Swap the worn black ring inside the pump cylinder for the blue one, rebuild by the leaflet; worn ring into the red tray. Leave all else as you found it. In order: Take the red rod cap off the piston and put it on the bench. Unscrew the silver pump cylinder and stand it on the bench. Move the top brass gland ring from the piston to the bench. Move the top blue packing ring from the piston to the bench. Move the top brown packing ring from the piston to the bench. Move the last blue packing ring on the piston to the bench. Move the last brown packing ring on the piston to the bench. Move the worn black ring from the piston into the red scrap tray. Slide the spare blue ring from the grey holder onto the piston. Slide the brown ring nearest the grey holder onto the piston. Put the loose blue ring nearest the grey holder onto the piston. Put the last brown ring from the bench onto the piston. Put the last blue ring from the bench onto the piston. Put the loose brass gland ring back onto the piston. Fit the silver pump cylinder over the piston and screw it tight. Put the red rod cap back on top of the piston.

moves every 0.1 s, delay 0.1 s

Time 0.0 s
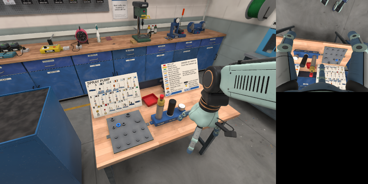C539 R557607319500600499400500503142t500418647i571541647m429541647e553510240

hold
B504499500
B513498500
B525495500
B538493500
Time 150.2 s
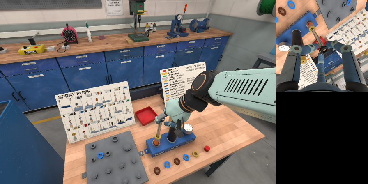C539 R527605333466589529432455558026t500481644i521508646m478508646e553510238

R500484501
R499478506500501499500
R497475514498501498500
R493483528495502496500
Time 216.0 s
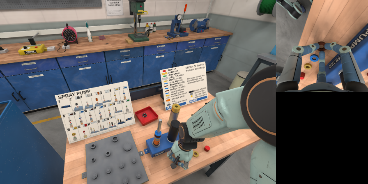C539 R551664317500600500466500594017t500483645i515508645m486508645e552525276

R500498500i490495495m510494495
R500497500t500508496i489494494m511494494
hold
hold
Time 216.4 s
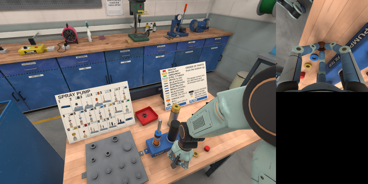C539 R551663317500600500466500594017t500483645i515508645m486508645e552525275

hold
R500494500
R499486501
R498473501500499500500
R497462502500498500500
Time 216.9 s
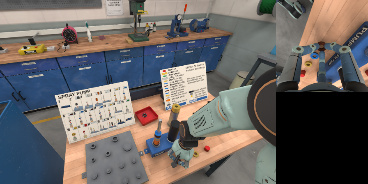C539 R550657317500600500466500594017t500483645i515508645m486508645e552521270

R497455502500496500500
R497450502500495500500
R498449501500494500500
R498449501499494500500
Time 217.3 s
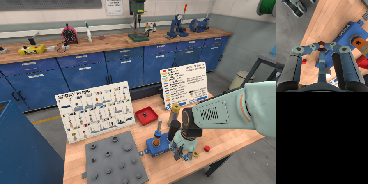C539 R549636318500600501459499591017t500483645i515508645m486508645e552514254

R498450502499494500500
R497449502500494499500
R497449502500494499500
R496451503499493500500
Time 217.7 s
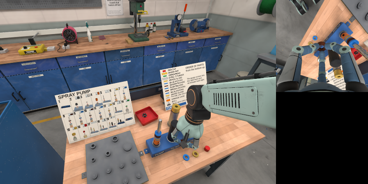C539 R548613319500600501451500587017t500483645i515508645m486508645e553511241

R490453508499492500500
R483457513499490500500
R473467519500487500500
R466479525500486500500
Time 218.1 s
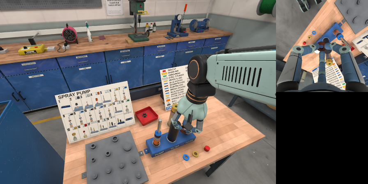C539 R543596323500600500440500580017t500483645i515508645m486508645e553511241

R464490527500487500500
R466498524500488501500
R475500517500492501500
R485500510500495501500
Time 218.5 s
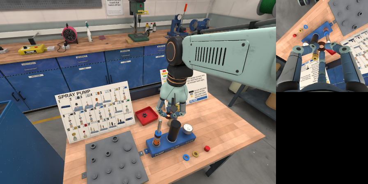C539 R527592334500600500425500566017t500483645i515508645m486508645e550513252

R494500505
hold
R500500500
hold
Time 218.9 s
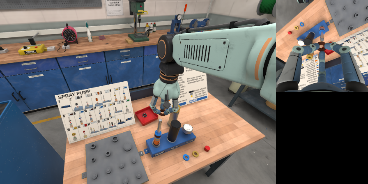C539 R525592335500600500424500565017t500483645i515508645m486508645e549514253

hold
R499506500
R499513501
R499519501
R499522501
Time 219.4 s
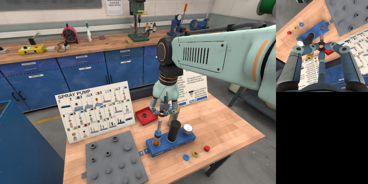C539 R525597336500600500424500565017t500483645i515508645m486508645e549514255

R499519501
R500513501
R500510500
R500510500
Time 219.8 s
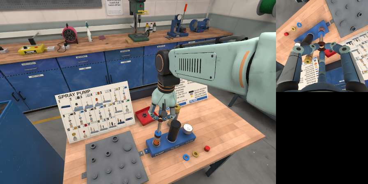C539 R525604336500600500424500565017t500483645i515508645m486508645e548515256

R500509500
R500509500
R500508500
R500505500
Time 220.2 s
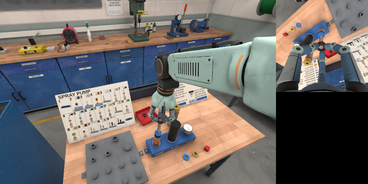C539 R525606336500600500424500565017t500482646i514509645m487509645e548515257

hold
hold
R500509500
R500516500
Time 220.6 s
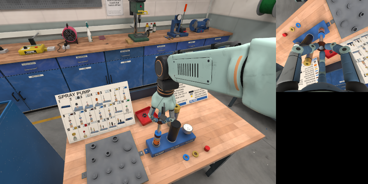C539 R525607336500600500424500565017t500482646i514509645m487509645e548515258

R500524500
R500530500
R500534500
R500534500
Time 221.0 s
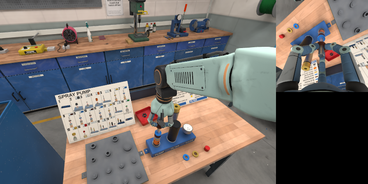C539 R525617336500600500424500565017t500482646i514509645m487509645e547517261

R500532500
R500528500
R500522500
R500516500
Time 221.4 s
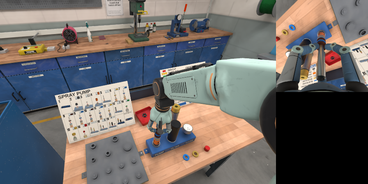C539 R525628336500600500424500565017t500482646i513510645m487508644e546519265

R500510500
hold
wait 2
R500504500
R500501500i491493495m509494495
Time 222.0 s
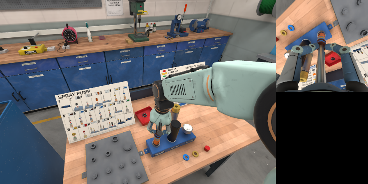C539 R525628336500600500424500565017t500482646i513510645m487508644e546519266

Rt500506497i495495497m506496497
R501500500t500498499i503500500m497501500
R501494500t500489501i512505502m488506502
R500485500t500488501i513505502m487507502
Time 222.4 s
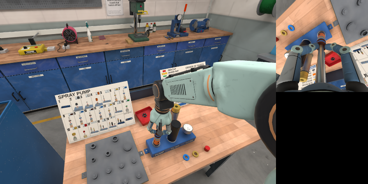C539 R525627336500600500424500565022t500479645i516510645m484509645e546519265

R500471499
R500460499t500497501
R500454500
R501453500
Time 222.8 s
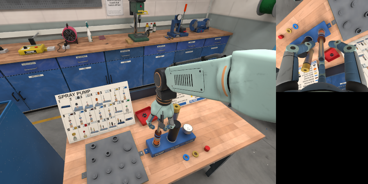C539 R525608336500600500424500565043t500470647i526515647m474515646e548516258

R506458498
R513468495
R527481491
R539493487
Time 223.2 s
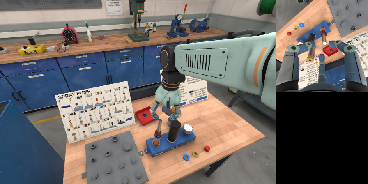C539 R531597333499600500424499565043t500471647i526515647m474515646e550513251

R545499484500500499500
R546502483
R544510484500503499500
R540520486499506499500
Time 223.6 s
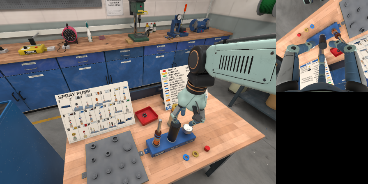C539 R553599325499600500426499567043t500471647i526515647m474515646e553511243

R530533490499510499500
R520543494500513499500
R512547497500514499500
R507548498500515500500
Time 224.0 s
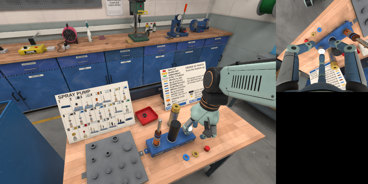C539 R561615323500600500438500579043t500471647i526515647m474515646e553512247

R506549498500516500500
R506549498501515500500
R505550498501514500500
R504549498500512500500
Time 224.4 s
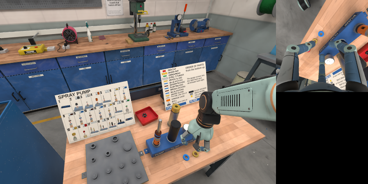C539 R563640322500600500460500592043t500471647i526515647m474515646e555516259

R503547499500509500500
R502543500501505500500
R501532500
R500519499
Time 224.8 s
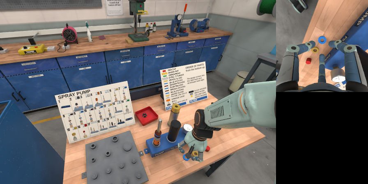C539 R564655321500600500466500594043t500471647i526515647m474515646e557522271

R500509500500500500500
R500503500
hold
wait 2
R500504500
